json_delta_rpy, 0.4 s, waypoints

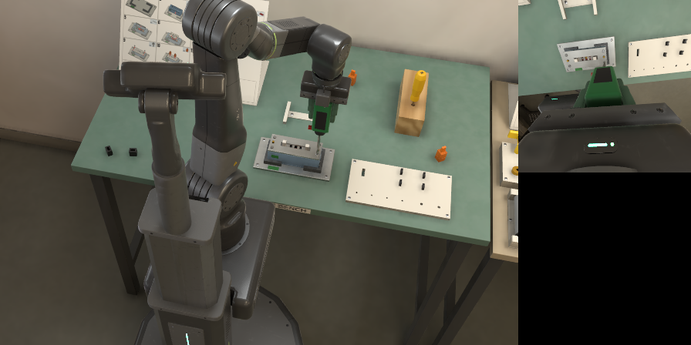R 329 -206 224, 0 -1 -100, -3 -100 1, 42. Base. Camera -758 -253 1432, 59 11 -80, 20 -98 2

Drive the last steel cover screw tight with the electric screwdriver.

{"arm": {"position": {"x": -0.6, "y": 0.9, "z": -7.9}, "rotation": {"roll": 0.3, "pitch": -0.1, "yaw": -0.1}, "grip": 0.29}, "base": {"forward": -0.2, "left": 0.0, "turn_left": 0.0}}
